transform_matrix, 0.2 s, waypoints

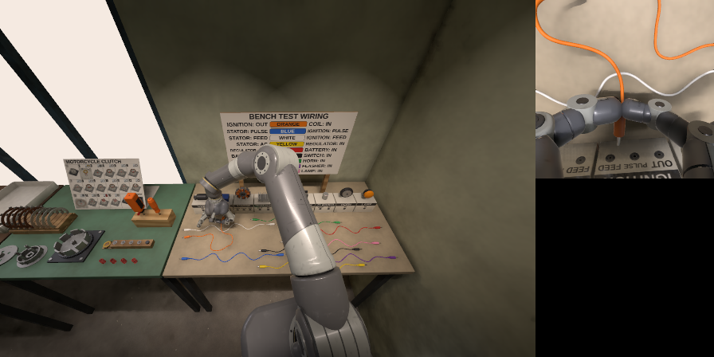R 632 245 65, -4 3 -100, 34 94 2, 0, tips 0 -14 158, 30 107 170, 0 6 161, -30 107 170. Base. Camera 21 137 907, 71 -17 -68, -23 -97 0
matrix: -0.941 0.337 -0.042 0.632 0.336 0.942 0.032 0.245 0.050 0.016 -0.999 0.065; gripper: 0.000; thumb: 0.000 -0.014 0.158; index: 0.030 0.107 0.170; middle: 0.000 0.006 0.161; ring: -0.030 0.107 0.170
base: 0.000 0.000 0.000

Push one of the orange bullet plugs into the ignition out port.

matrix: -0.976 0.215 -0.045 0.655 0.214 0.976 0.029 0.277 0.050 0.019 -0.999 0.049; thumb: 0.000 -0.002 0.151; index: 0.030 0.104 0.172; middle: 0.000 -0.013 0.148; ring: -0.030 0.105 0.171
base: 0.000 0.000 -0.001
